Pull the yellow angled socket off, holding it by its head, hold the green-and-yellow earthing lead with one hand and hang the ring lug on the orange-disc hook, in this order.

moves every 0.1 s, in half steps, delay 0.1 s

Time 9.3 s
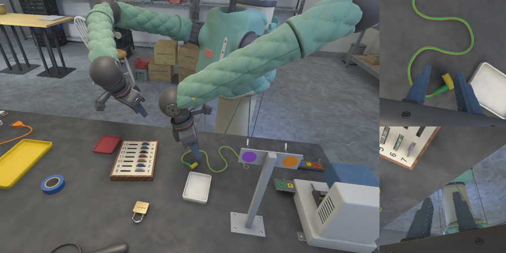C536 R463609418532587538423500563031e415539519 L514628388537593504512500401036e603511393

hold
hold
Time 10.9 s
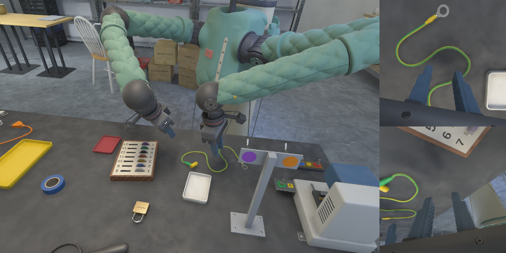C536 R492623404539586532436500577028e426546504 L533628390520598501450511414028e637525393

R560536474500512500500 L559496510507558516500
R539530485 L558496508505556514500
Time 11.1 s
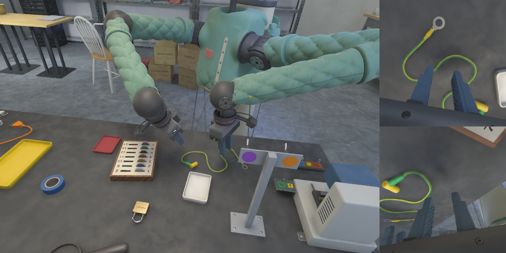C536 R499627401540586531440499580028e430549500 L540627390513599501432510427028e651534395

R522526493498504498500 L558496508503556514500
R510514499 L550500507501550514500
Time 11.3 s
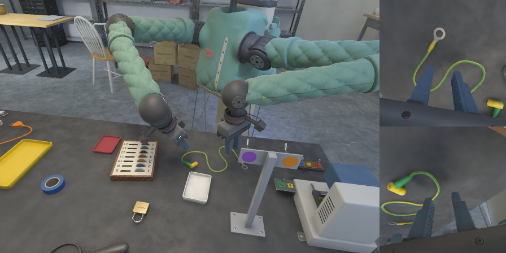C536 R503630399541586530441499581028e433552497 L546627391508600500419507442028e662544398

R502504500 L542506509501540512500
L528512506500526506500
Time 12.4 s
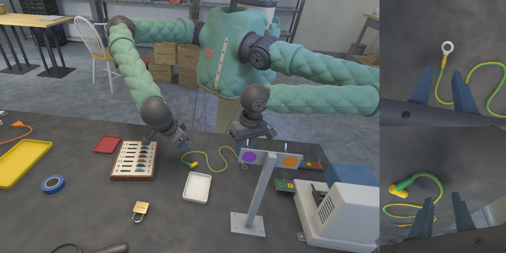C536 R504632399541586529442500581028e433554497 L554631392500600500405500467028e679573405

R521524515 L502512502
R515522511 L502526502500500502500
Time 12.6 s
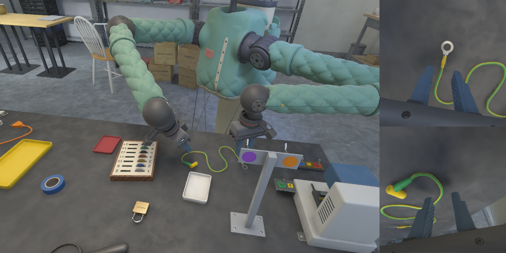C536 R505634400541587529442500581024e433553497 L554631392500600500405500467028e679572405

R507518509 L502534502
R502514504 L500532502
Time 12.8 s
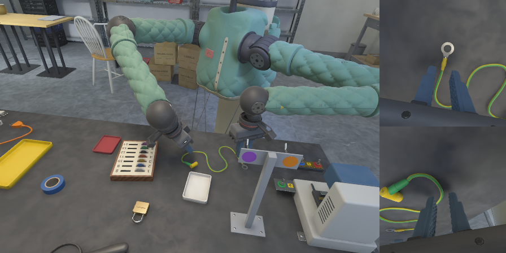C536 R507636401541587529442500581020e434554496 L554634391500600500405500467022e679574405

R500510502 L500524502
R500504502500500502480 L500516504
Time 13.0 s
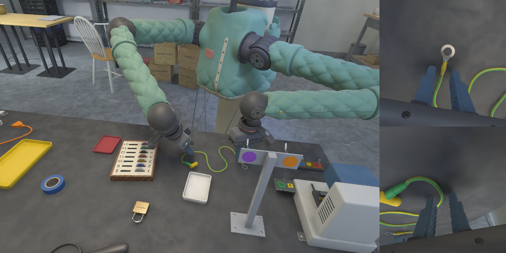C536 R507638401541587529442500581020e433555496 L554638391499600500405499467022e679574405

L502508504500498500500
L502504502
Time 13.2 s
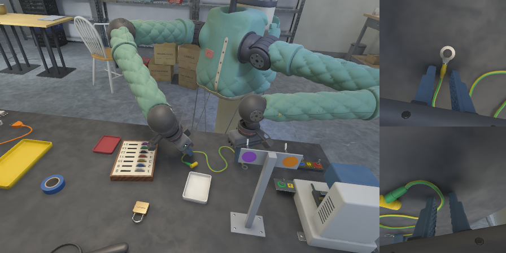C536 R507639401540587529442499581014e434556496 L554640391500600500405500467022e679573404

hold
R500498502
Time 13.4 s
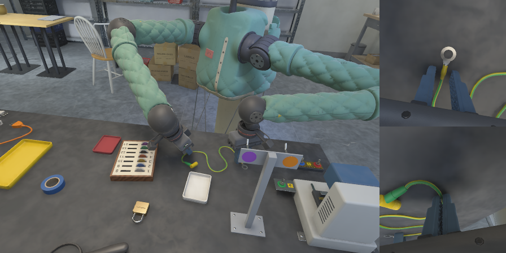C536 R507639401540587529442499581003e434556496 L554641391500600500406500467022e679573404

hold
L502498502500500500477
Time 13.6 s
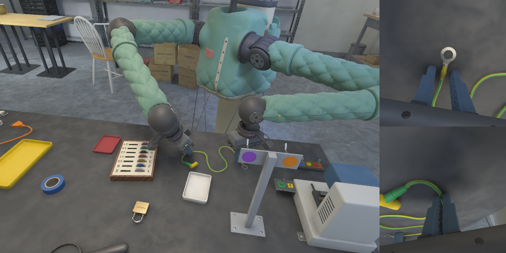C536 R507639401540587529442499581003e434556496 L554641391500600500406500467023e679573404

hold
hold
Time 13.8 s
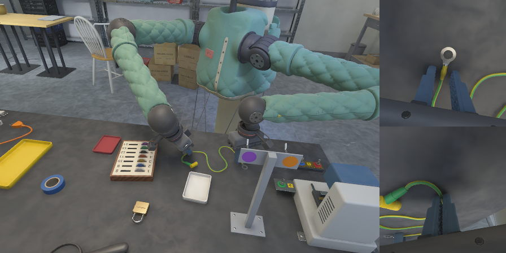C536 R507640401540587529442499581003e434556496 L554641391500600500406500467022e679573404

hold
hold
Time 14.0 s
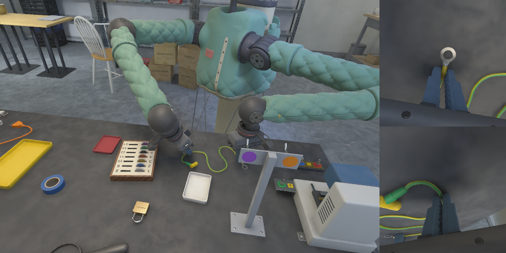C536 R507640401540587529442499581003e434556496 L554641391500600500406500467006e679573404

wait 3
R500492504 L502484502
R500486504 L502468502498500500500
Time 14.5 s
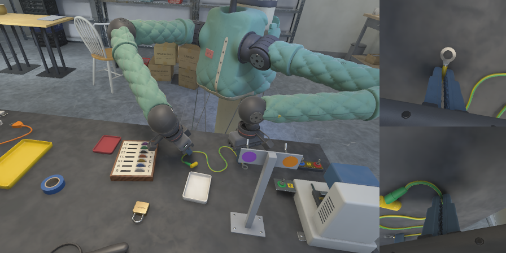C536 R507640401540587529442499581003e434556496 L554641391500600500406500467006e679573404

R502480504 L502452500496502500500
R504476502 L504442494492502501500
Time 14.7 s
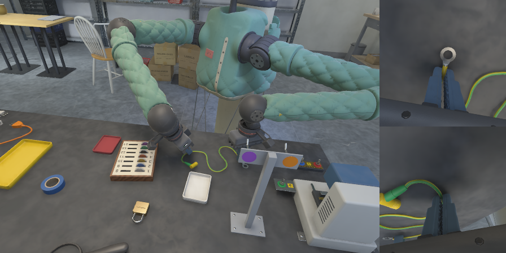C536 R507639401540587529442499581003e434555496 L554638391500600500406499466006e679574405

R512480501 L509434485484504501500
R524484500 L512428473476506502500
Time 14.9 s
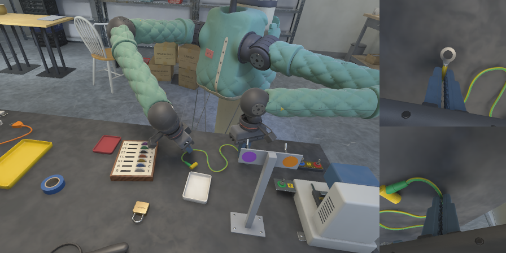C536 R508637401540587529442499581003e434554496 L554632390499600497406498467006e680576405

R532486498 L517426461470508502500
R536486498 L519422453462508503500e513536513
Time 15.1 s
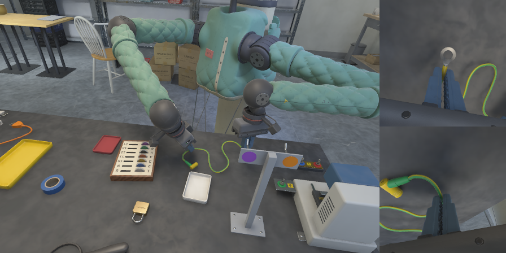C536 R510635401540587529442499581003e435554495 L555625388498599489405495470006e681580406

R538486499 L519424451460508503500e513532513
R538486499 L520420447456508503500e507534511
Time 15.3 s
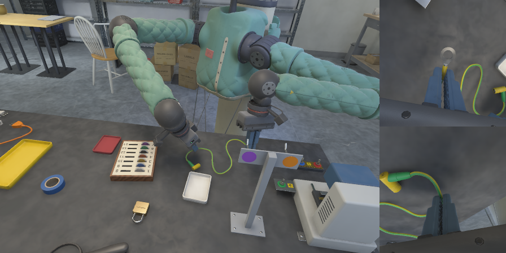C536 R513634400540587530442499581003e437553494 L557618382496597477404490473006e683585408

R536486496e531506480 L520420447456508501500
R536484496e534500478 L520420445458508501500
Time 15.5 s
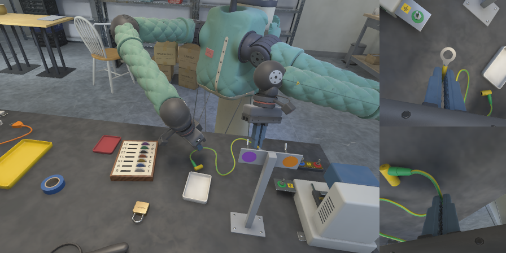C536 R517633400540587529442499581003e439552493 L559610377494592462404485478006e684589409

R538482497 L518418443456508499500
R538488499 L520420443456508499500
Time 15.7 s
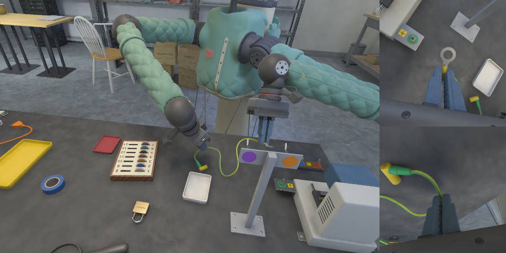C536 R521631399540587530442499581003e441551491 L561602371492586449403481484006e685592410

R534486498 L516422443458506499500
R532488498 L514428445462506499500
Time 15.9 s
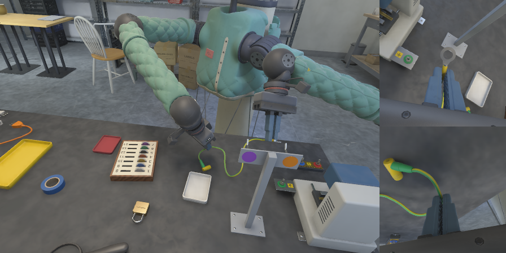C536 R525630398540587530442499581003e443550490 L563594365491577437403480489006e685595411

R524490500 L509442451468504500500
R520492499 L505452456474504500500
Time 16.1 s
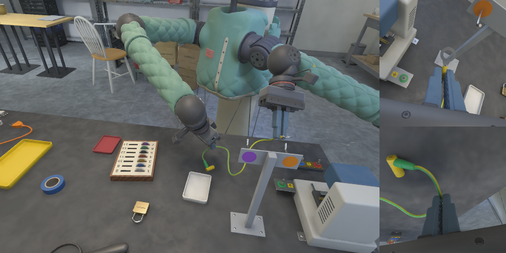C536 R529629398540587529442499581003e445550489 L565586359490568427402479494006e685597412

R514492501 L500464464482502501500
R510494503 L498476474490502499500
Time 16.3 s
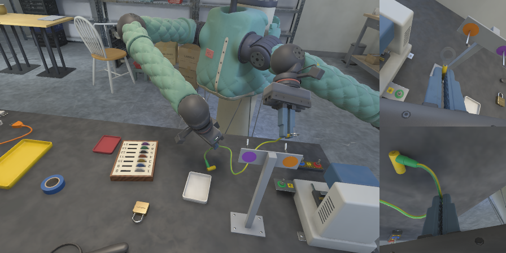C536 R531629397540587529442499581003e447550488 L566582353488561422402478498006e685598412

L499486486
R502496502 L500492498498500500500
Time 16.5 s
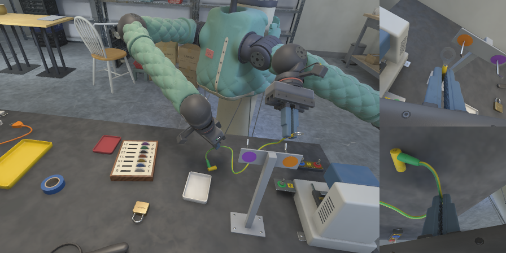C536 R532628397540587529442499581003e447550488 L565579350488558419402478499006e685597412

hold
L500498504
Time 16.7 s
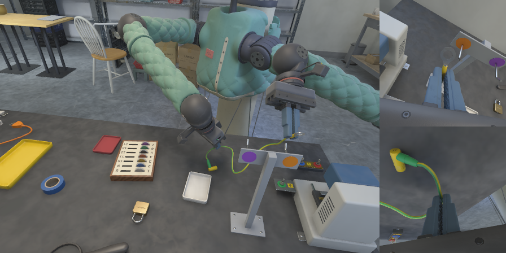C536 R532628397540587529442499581003e447550488 L565579349488557419402478499006e685597412

hold
hold
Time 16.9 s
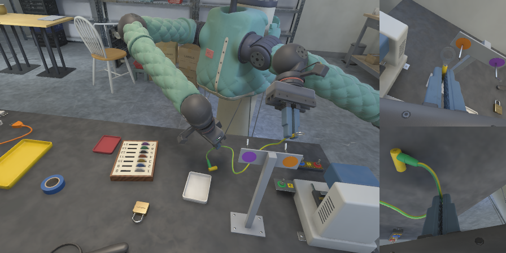C536 R532628397540587529442499581003e447550488 L565579349488557419402478499006e685597412

R500496504
hold
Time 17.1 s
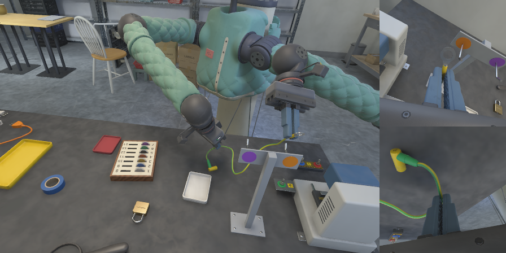C536 R532628397540587529442499581003e447550488 L565579349488557419402478499006e685597412

R500496504 L500496504
hold
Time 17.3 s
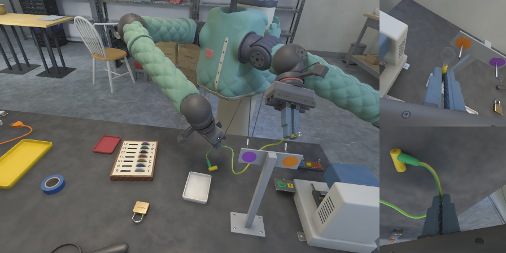C536 R532628397540587529442499581003e447550488 L565579349488557419402478499006e685597412

hold
hold
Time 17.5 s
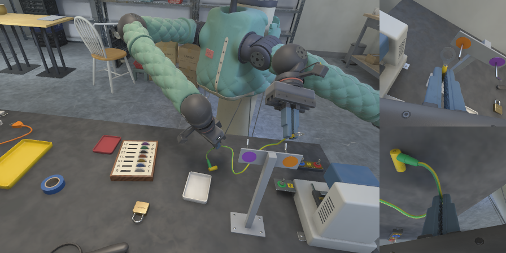C536 R532628397540587529442499581003e447550488 L565579350488557419402478499006e685597412

hold
hold
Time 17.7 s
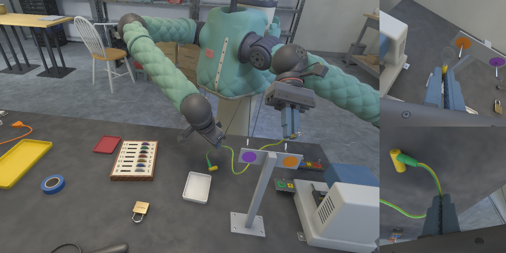C536 R532628397540587529442499581003e447550488 L565579350488557419402478499006e685597412

hold
hold
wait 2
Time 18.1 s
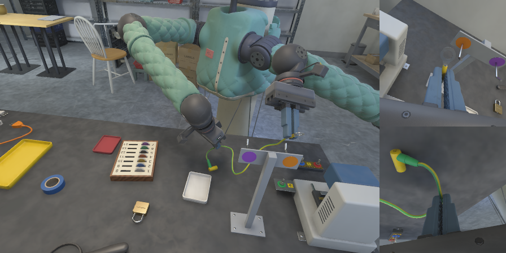C536 R532628397540587529442499581003e447550488 L565579350488557419402478499006e685597412

hold
hold
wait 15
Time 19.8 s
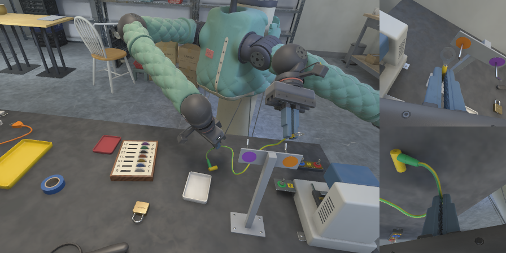C536 R532628397540587529442499581003e447550488 L565579350488557419402478499006e685597412

hold
hold
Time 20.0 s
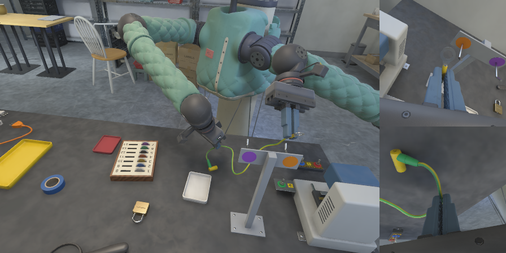C536 R532628397540587529442499581003e447550488 L565579350488557419402478499006e685597412

hold
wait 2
L488500501
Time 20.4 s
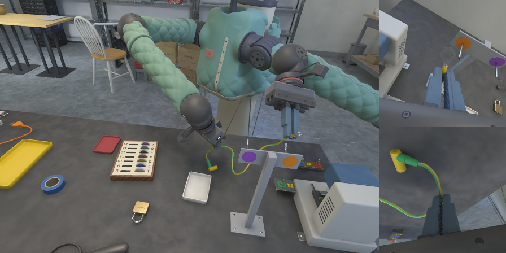C536 R532628397540587529442499581003e447550488 L565579350488557419402478499006e685597412

L476502500
L468504498
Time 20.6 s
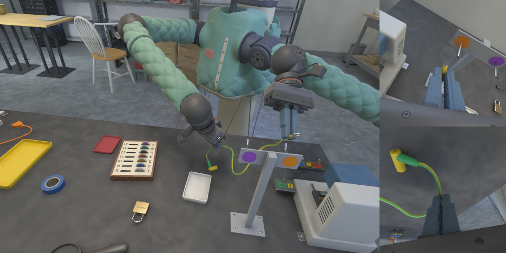C536 R532628397540587529442499581003e447550488 L564580349488557419402478499006e685596411

L468506498
R500498504 L476508494
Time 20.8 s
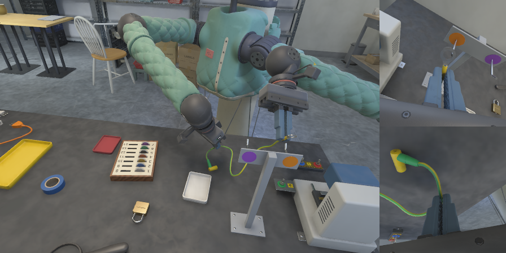C536 R532628397540587529442499581003e447550488 L560580349488557419402479499006e684591410

L487510491
L495510488
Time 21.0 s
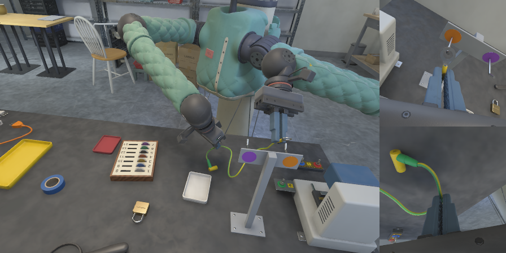C536 R532628397540587529442499581003e447550488 L558582348488557419402479499006e683586408

L499512488
L499510488
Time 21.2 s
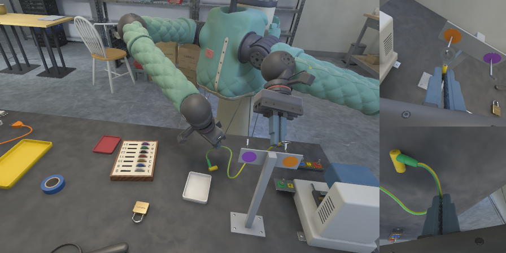C536 R532628397540587529442499581003e447550488 L557583346488557419402478499006e683586408

L497508486
L497504484
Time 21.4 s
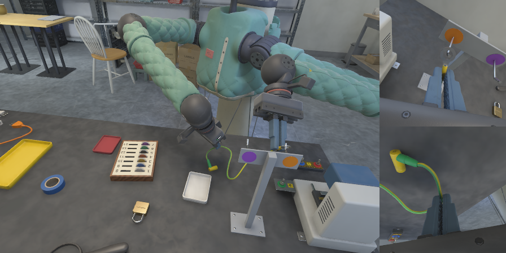C536 R532628397540587529442499581003e447550488 L557585344488557419402478499006e683586408

L497500484
L499498486
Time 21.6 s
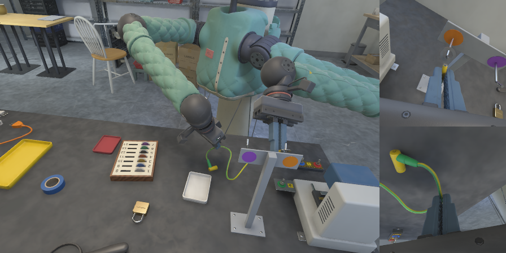C536 R532628397540587529442499581003e447550488 L557586342488557419402479499006e683585408

L499498490
hold
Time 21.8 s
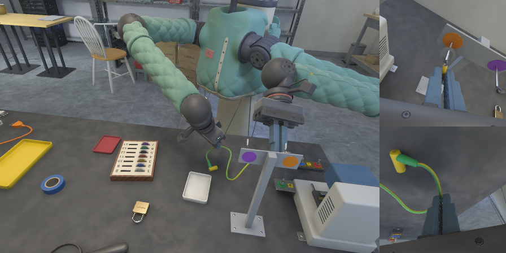C536 R532628397540587529442499581003e447550488 L557586340488557419402478499006e683584408

L500498500
hold
